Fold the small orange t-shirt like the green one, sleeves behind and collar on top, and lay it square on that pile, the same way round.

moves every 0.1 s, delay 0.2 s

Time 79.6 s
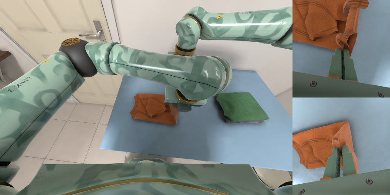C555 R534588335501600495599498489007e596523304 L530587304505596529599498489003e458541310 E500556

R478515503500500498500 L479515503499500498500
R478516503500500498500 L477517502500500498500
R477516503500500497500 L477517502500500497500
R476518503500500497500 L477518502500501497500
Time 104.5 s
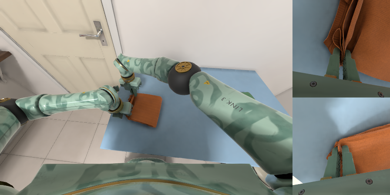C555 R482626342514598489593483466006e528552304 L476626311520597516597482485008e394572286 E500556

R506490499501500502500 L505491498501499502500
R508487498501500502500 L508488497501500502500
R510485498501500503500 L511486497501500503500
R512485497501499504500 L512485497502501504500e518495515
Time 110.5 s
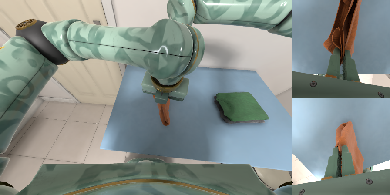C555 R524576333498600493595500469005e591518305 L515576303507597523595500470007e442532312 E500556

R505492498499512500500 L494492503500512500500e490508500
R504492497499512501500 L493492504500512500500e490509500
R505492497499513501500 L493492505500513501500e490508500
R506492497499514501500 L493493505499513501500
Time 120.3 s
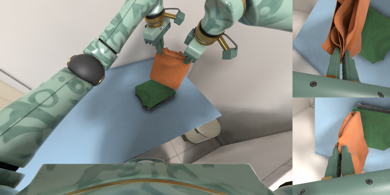C555 R543566343501592539438531428004e610520294 L519567364527595516438530427007e459549309 E500556

R502501506503509498500 L510500514504509498500
R502501506503509498500 L510500513504508498500
R503501505503509498500 L510500511504507497500
R502501504502507498500 L509500510504507497500
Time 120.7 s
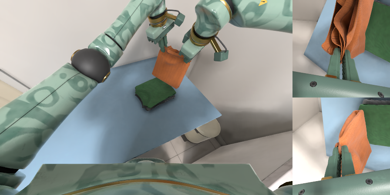C555 R544567347510590542429536439004e606519296 L524568370532593517429535440007e465544308 E500556

R501501503502506498500 L507500509503506498500
R500501501501504499500 L504500505502503499500
L502499501501501500500
R500499499
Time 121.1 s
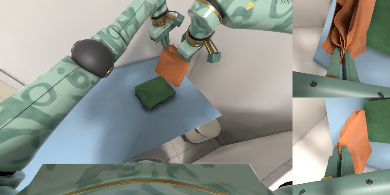C555 R545568349518588543424540449004e603518298 L528568375537591517424540449007e469538307 E500556

hold
hold
hold
hold
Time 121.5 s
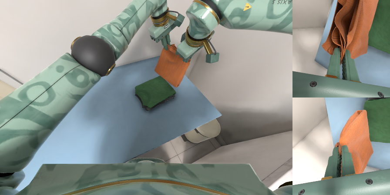C555 R545568349518588543424540450004e603518299 L528568375537591518423540450007e470537306 E500556

hold
hold
hold
hold
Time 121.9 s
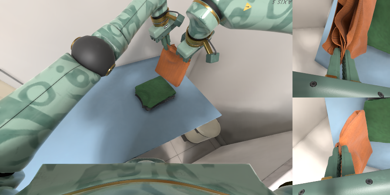C555 R545568349518588543424540450004e603518298 L528568375537591518424540450007e470537306 E500556

hold
hold
hold
hold
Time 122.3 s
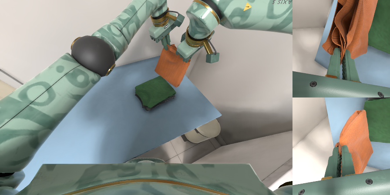C555 R545568349518588543424540450004e603518298 L528568375537591518424540450007e470537306 E500556

hold
R500500499501502499500 L502500499502502499500
R501502498503503497500 L504501499503503497500
R502503496504504496500 L506503500503504496500
R503504496504505496500 L509505500504505496500
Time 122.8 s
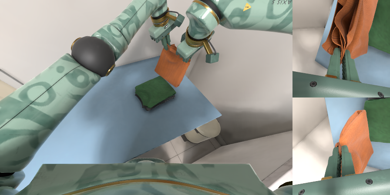C555 R545568349519588544423541451004e602518299 L528568375537591518423541451007e470538307 E500556

R503506496504506495500 L510506499505506495500
R503508496504506495500 L509508499505506495500
R502509497503505496500 L506510499503504496500
R502510497502503497500e493497503 L505510499502503497500
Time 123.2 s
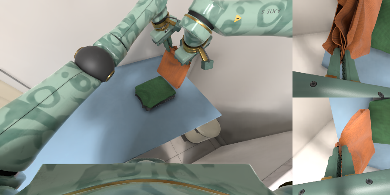C555 R547571348528584547423549459004e600517300 L532571376544587520423549459007e467544307 E500556

R502511498501502498500e496496501 L504510499501502498500
R501510498501501499500e495500502 L503511499501501499500
R500510499501501499500e498502502 L502510499501501499500
R500509499 L501509499
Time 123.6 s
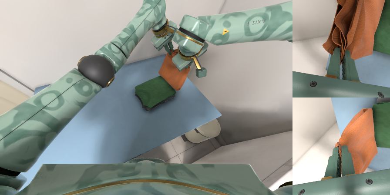C555 R548575347534581548423554465004e597516301 L534575375549584521423554465007e467549307 E500556

R500507499 L500507499
R500505499e500498500 L500504499
hold
L500500500
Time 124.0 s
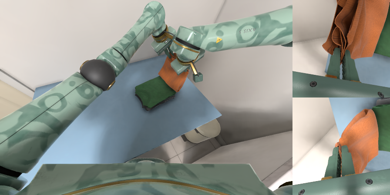C555 R548580346535580548424555466004e596517302 L535580375550584521424554466007e466552306 E500556

hold
hold
L500499499
hold
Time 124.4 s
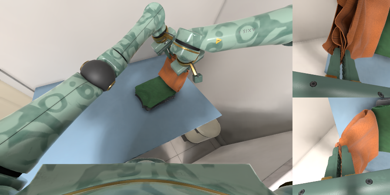C555 R548580346535580548424554465004e596516302 L535580375550584521424555466007e466552306 E500556

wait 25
R498501498 L497500498
R495502497500500500500 L494502496
R492503496500499501500 L491503495499499501500
R490504494 L489504494
R489505493499499501500 L488505493500499501500
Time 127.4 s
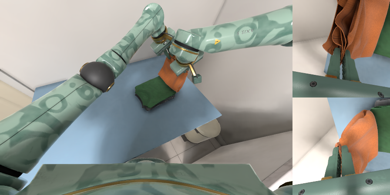C555 R547581346535580548423554465004e595517303 L533581374550584521424554465007e464555306 E500556

R487506493499498501500 L486506492499499501500
R486507493499498502500 L484508491498499501500
R486509492498499502500 L484509491498498502500
R485510492498499502500 L483510491498498502500
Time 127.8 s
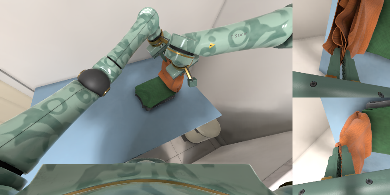C555 R542583343533581548423553463004e593518304 L529583372548585521423553463007e459561306 E500556

R485510492498498501500 L484511490498499502500
R486511492498498501500 L484511490498499501500
R487512492 L485511491498499501500
R488512493499499501500e491503504 L487511492
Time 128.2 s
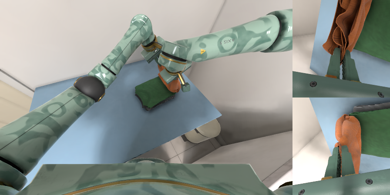C555 R536587340530584546423550460004e589521306 L521588368546587520423550460007e453568305 E500556

R490510494499499501500e490499503 L489511493499499501500
R492508495499499501500e493499502 L491509494
R494507495e496502502 L493508495499500501500
R496504497
